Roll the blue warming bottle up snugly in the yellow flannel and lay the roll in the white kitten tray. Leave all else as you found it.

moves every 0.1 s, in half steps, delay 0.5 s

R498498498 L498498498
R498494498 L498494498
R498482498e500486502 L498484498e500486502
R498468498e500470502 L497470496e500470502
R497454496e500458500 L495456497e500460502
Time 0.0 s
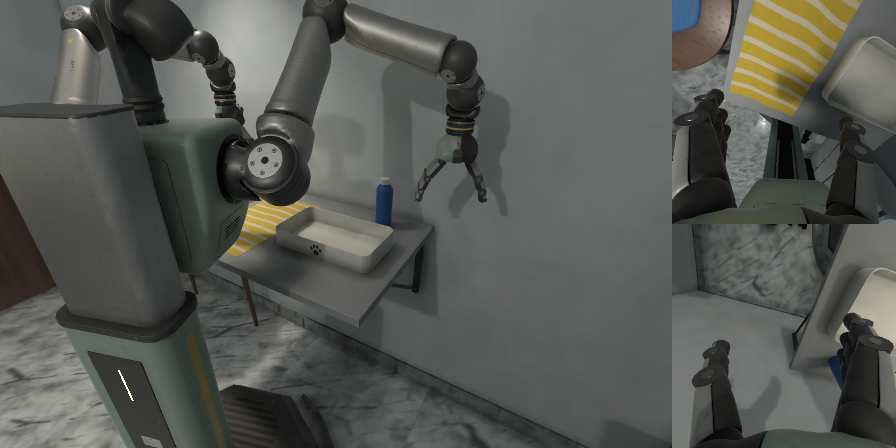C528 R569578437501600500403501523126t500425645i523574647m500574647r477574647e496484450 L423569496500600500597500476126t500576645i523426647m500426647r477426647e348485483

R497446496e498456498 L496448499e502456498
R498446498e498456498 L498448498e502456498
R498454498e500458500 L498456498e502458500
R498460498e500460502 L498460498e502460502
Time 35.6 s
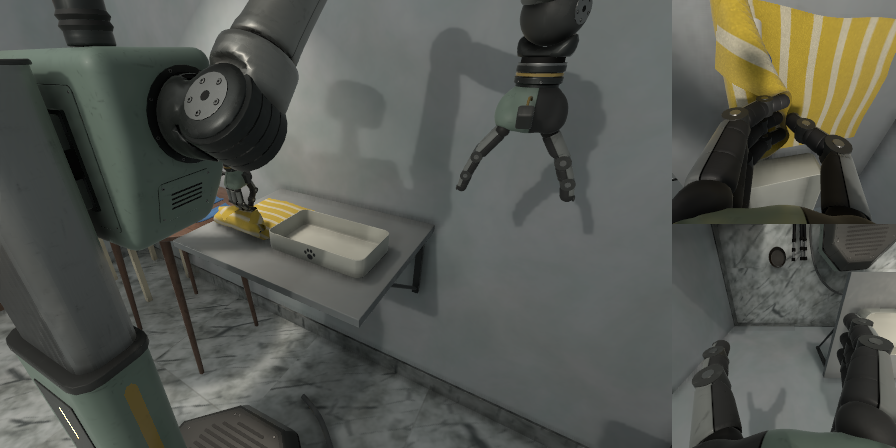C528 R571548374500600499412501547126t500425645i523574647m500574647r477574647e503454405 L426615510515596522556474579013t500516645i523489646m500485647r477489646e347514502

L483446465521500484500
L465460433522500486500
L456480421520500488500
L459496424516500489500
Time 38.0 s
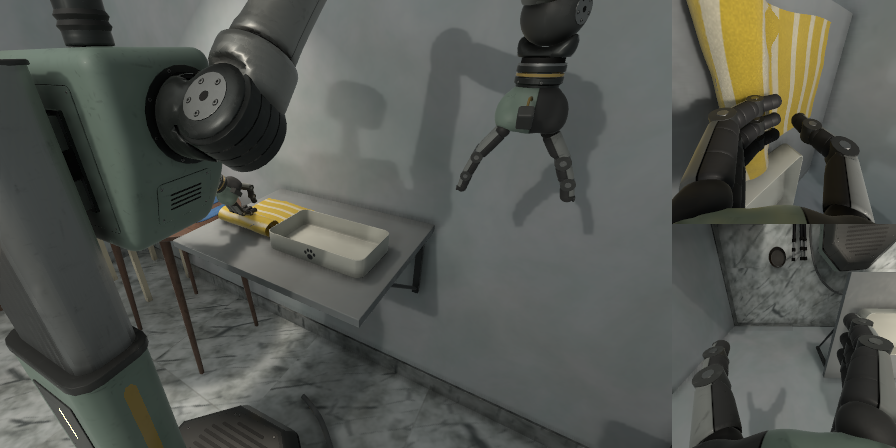C528 R571548374500600499412501547126t500425645i523574647m500574647r477574647e503454405 L429614511542569559540428556008t500515643i523489644m500489644r477490644e331526497

L531506547511500494500i500492503m500492503r500491503e516538499
L535510554i500493502m500493501r500492502e505534495
L534512552507502495500i500494501r500492502e518528501
L529506543511502492500
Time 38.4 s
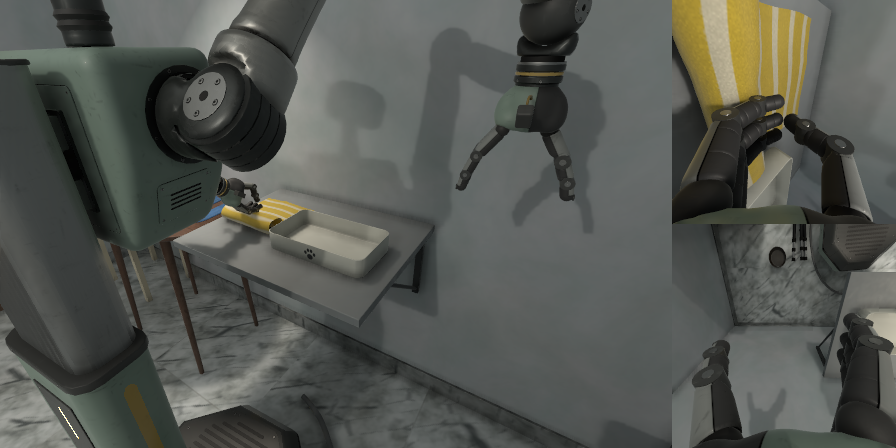C528 R571548374501600499412501547126t500425645i523574647m500574647r477574647e503454405 L431614514548557567533418547004t500511643i523490645m500490645r477490645e332532497

L520482529509500494500i500497500
L509456513m500497500r500496500
L490458481494500503500i500502499m500501499r500500499
L473480454483500509500i500504498m500504499r500504498
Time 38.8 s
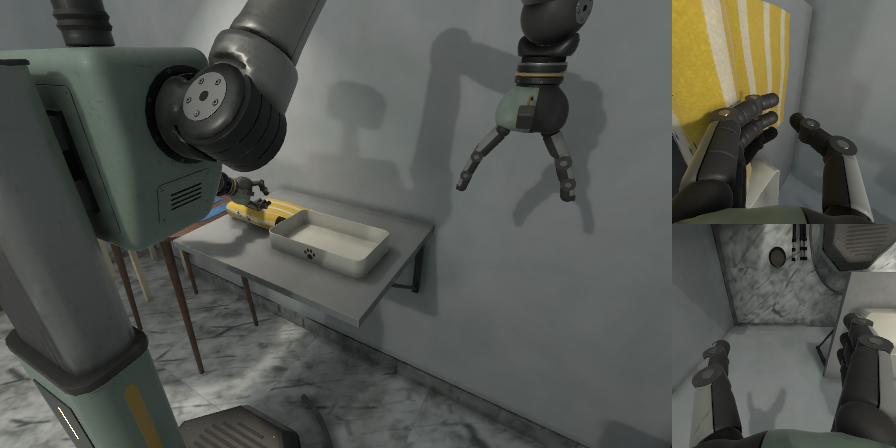C528 R571548374501600499412501547126t500425645i523574647m500574647r477574647e503454405 L438613524549551570529414542015t500516645i523484648m500484648r477485647e333538496

L462494442478500514500i500504499r500505499
L460500442475502517500
L461502446475500517500
L464502452479498516500m500501500
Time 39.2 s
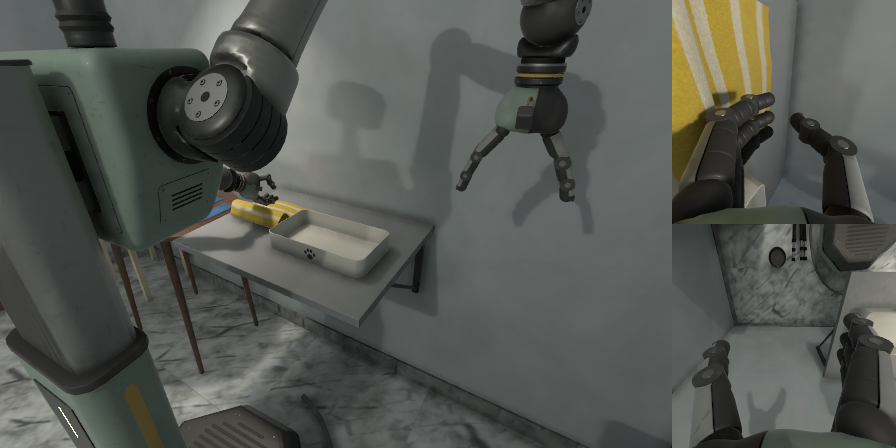C528 R571548374500600499412501547126t500425645i523574647m500574647r477574647e503454405 L441608529551548572528412539018t500516645i523481648m500481648r477480648e332536496

L470500461482498514500e519486513
L479500475487500509500e516484507
L490500488
hold
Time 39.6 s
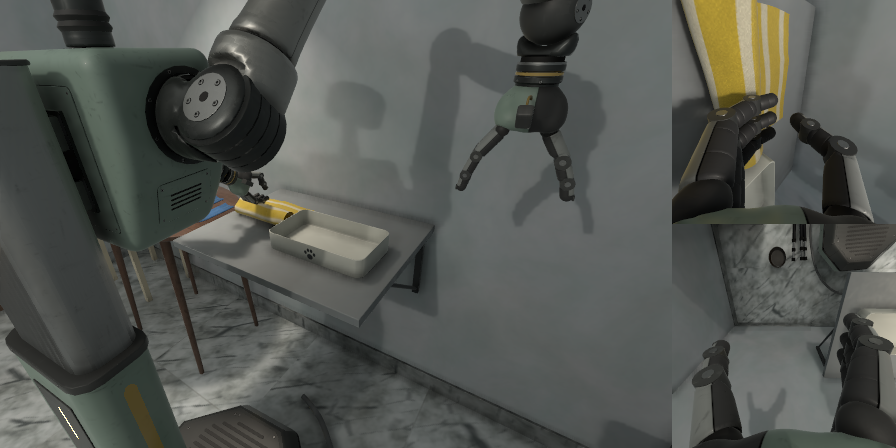C528 R571548374501600499412501547126t500425645i523574647m500574647r477574647e503454405 L433607517545564562537423552015t500516645i523484647m500484647r477484647e326534494

hold
hold
hold
L512500518
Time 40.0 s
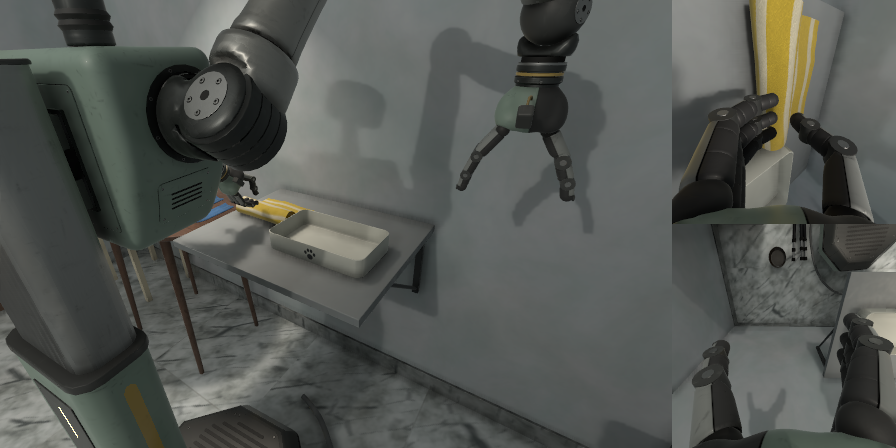C528 R571548374500600499412501547126t500425645i523574647m500574647r477574647e503454405 L428608510540574555543432560014t500516645i523485647m500485647r477485647e328532495

L523504536500498502500
L524524538
L520540529500500500500
L517542525507502495500
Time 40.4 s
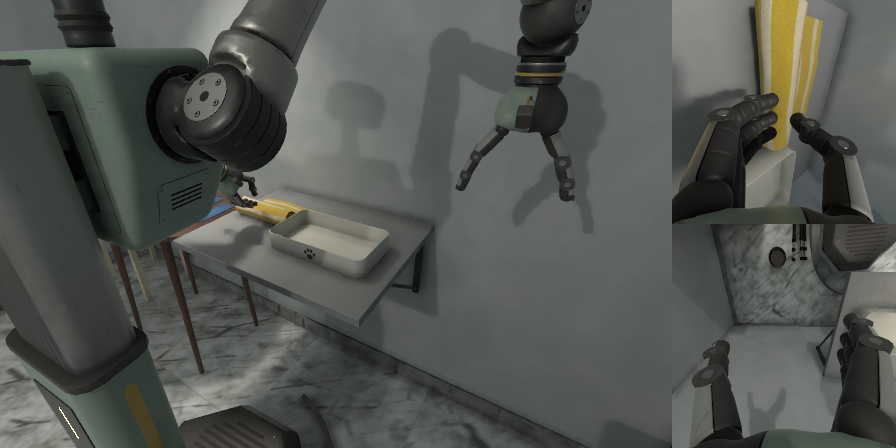C528 R571548374501600499412501547126t500425645i523574647m500574647r477574647e503454405 L428608510539574555543433560014t500516645i523485647m500485647r477485647e328532495

L520528531514502489500
L525508544514500489500
L533500557515500491500m500497501r500497501e522502508
L538498562515500491500i500495502m500495502r500495502
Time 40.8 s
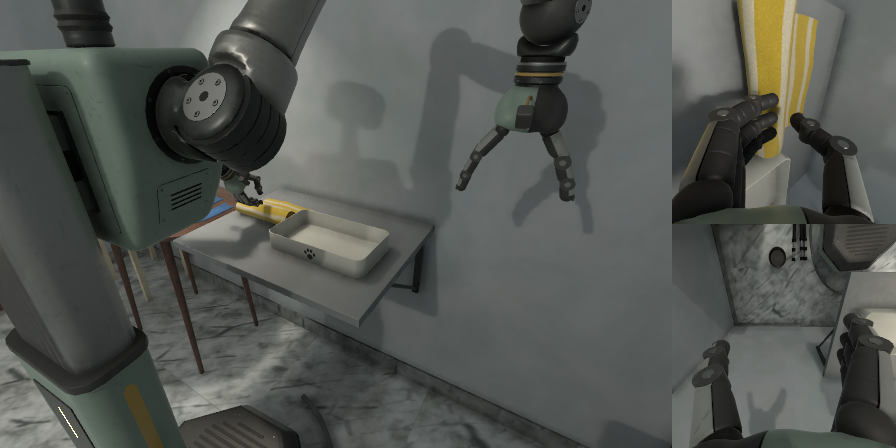C528 R571548374500600499412501547126t500425645i523574647m500574647r477574647e503454405 L432612517538574555543433561014t500516645i523485647m500485647r477485647e332534497

L538496562516500489500i500494502m500494502r500494502
L537500556520500486500i500493502m500493502r500493502
L534506552524500485500i500493502m500493502r500493502
L535512556517502491500i500492502m500492502r500492502
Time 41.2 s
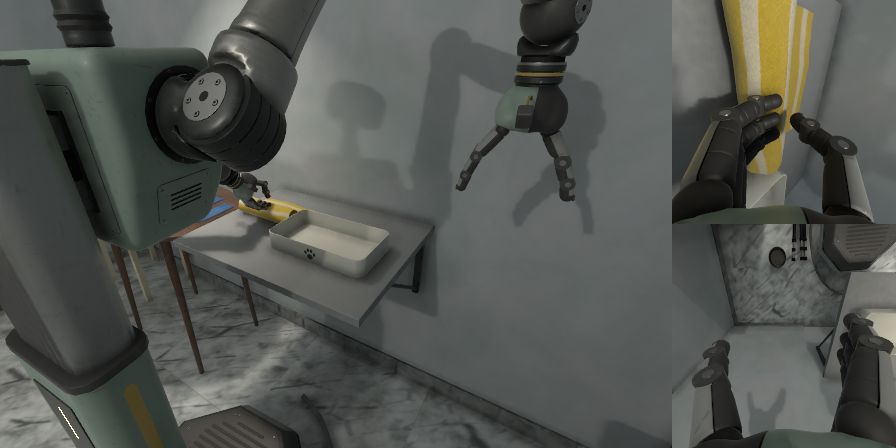C528 R571548373501600500412501547126t500425645i523574647m500574647r477574647e503454405 L438615525543567561538426555010t500516645i523489645m500489645r477489645e334537497

L538510562m500492502r500492502
L535490554i500493502m500492502r500492502
L522468532498500500500r500493501
L493464485487498507500i500499500m500498501r500497501
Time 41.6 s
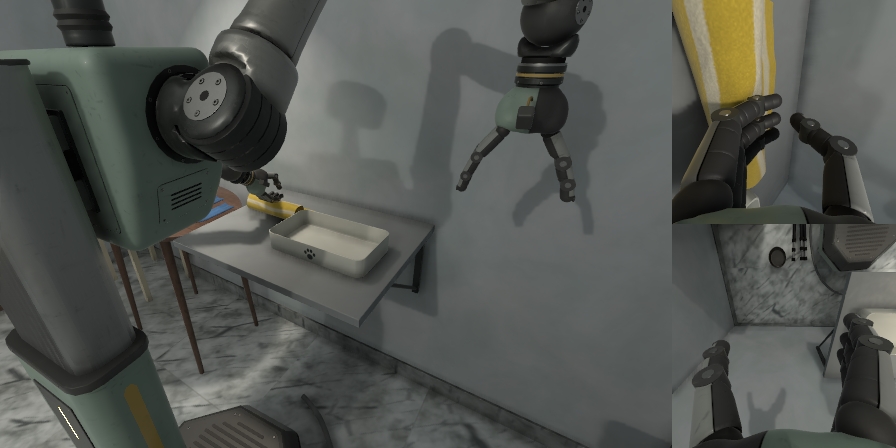C528 R571548374500600499412501547126t500425645i523574647m500574647r477574647e503454405 L448613538548555569531416545010t500516645i523488646m500489646r477488646e340539498

L460474438477500517500i500503499m500503499r500503499e473474499
L444488421473500519500i500504499m500504499e471474499
L448494429473498517500m500504499r500504499
L459500445478498514500
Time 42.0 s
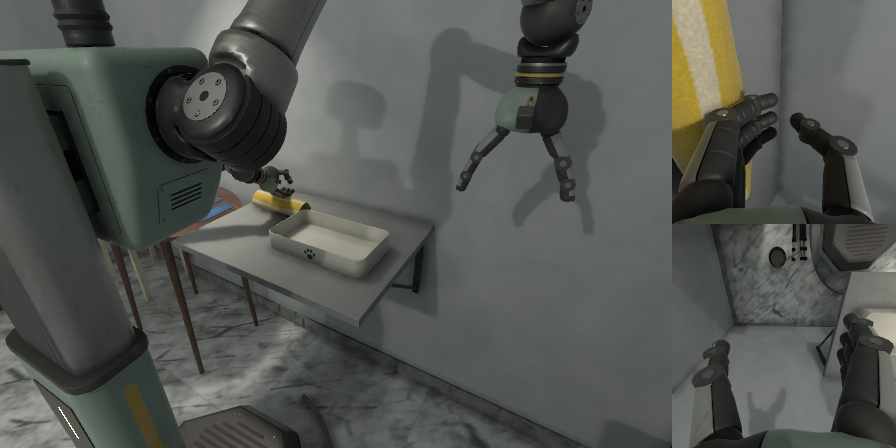C528 R571548374500600499412501547126t500425645i523574647m500574647r477574647e503454405 L456612550550551570530414541017t500516645i523482648m500482648r477482648e346539500

L472502462486500511500
L484500481491500508500
hold
hold
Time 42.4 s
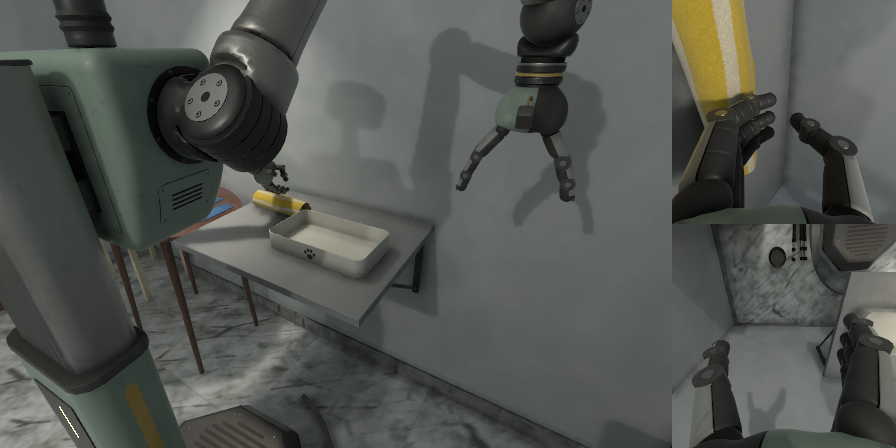C528 R571548374501600499412501547126t500425645i523574647m500574647r477574647e503454405 L448607538544566561538425554015t500516645i523484647m500483647r477483647e340534499

hold
L503516504
L508534511502500500500
L511546514504500497500
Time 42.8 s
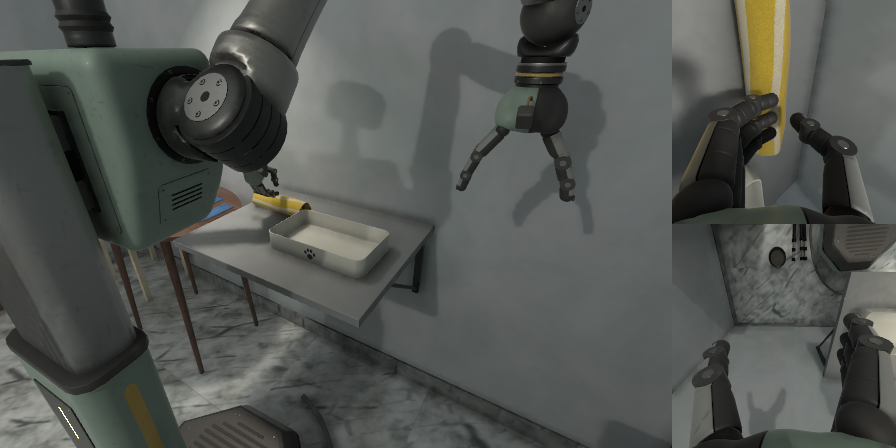C528 R571548374500600499412501547126t500425645i523574647m500574647r477574647e503454405 L443608532539574554543433561014t500516645i523485647m500485647r477484647e340533500

L514542520505500495500
L522522528513500491500
L528504539520502486500
L532498549514502489500m500496501
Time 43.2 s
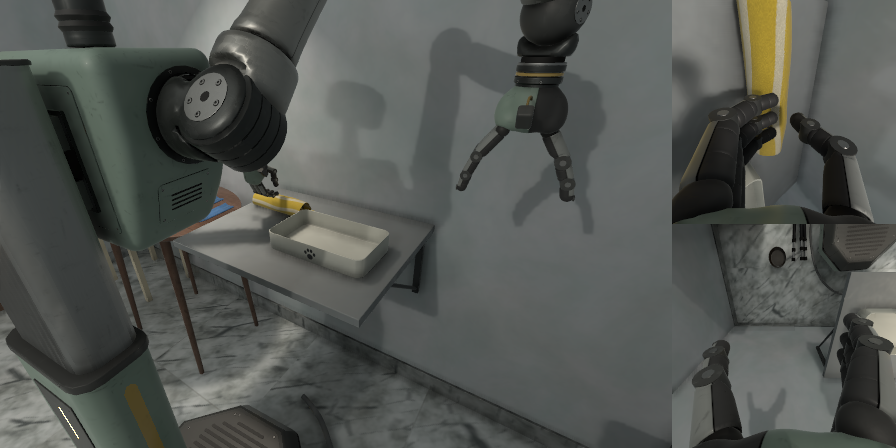C528 R571548374501600499412501547126t500425645i523574647m500574647r477574647e503454405 L443609532538575554543433561014t500516645i523485647m500485647r477485647e340533500

L535498554507500495500i500494502r500496502
L537496556511500494500i500493502m500493502r500494502e536502507
L534496549518500488500i500493502e529504505
L531498545522502486500i500492502m500492502r500493502
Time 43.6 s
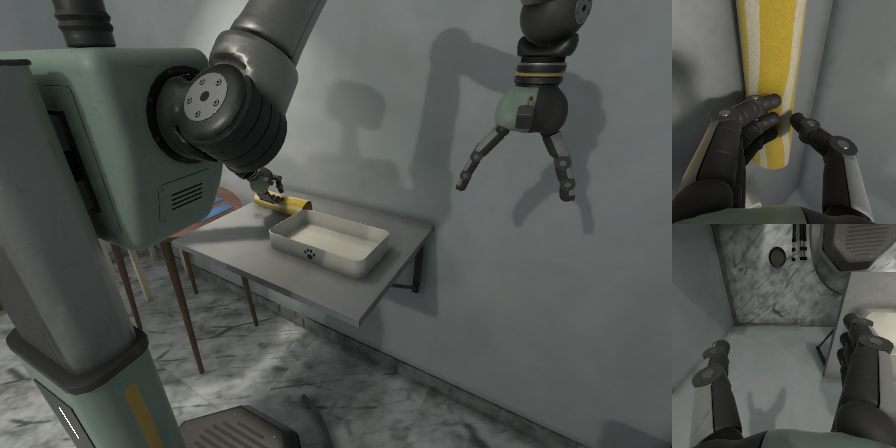C528 R571548374501600499412501547126t500425645i523574647m500574647r477574647e503454405 L448616538542569560540427556010t500516645i523489645m500489645r477488645e343539499

L530504541520502486500m500492502r500493502
L528496539m500492503r500492502
L525482534504500497500i500493502m500492503
L517470523
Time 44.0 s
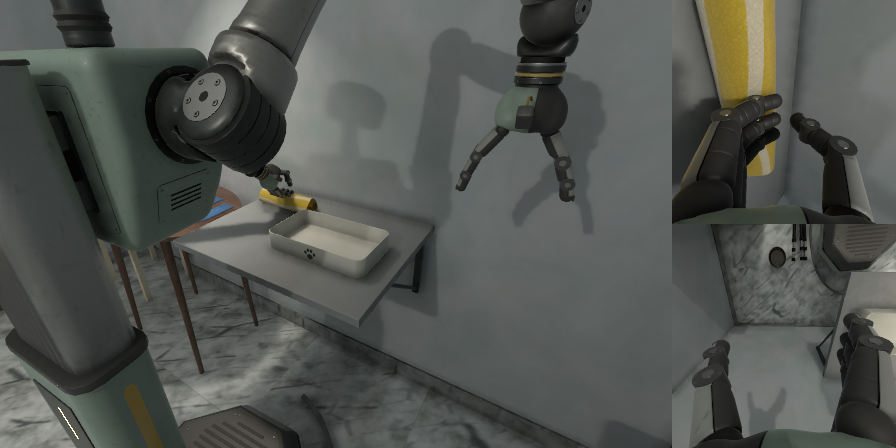C528 R571548374500600499412501547126t500425645i523574647m500574647r477574647e503454405 L456614550546560565535420549010t500516645i523488646m500488645r477489645e349539500

L510462510i500501500m500499500r500499501
L500474502i500504499m500504498r500503499
Lr500504499
Lm500504499
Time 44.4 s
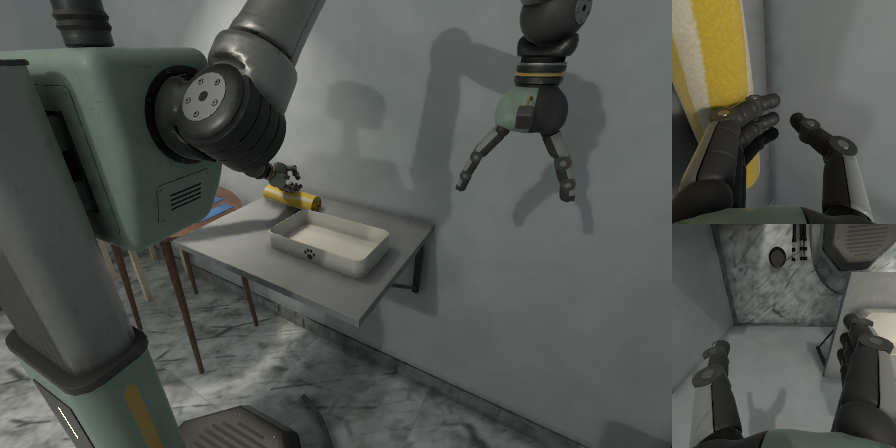C528 R571548374501600499412501547126t500425645i523574647m500574647r477574647e503454405 L462611559550550571529413541015t500516645i523484647m500484647r477484647e354540501

L500498500
Lm500501500
hold
hold
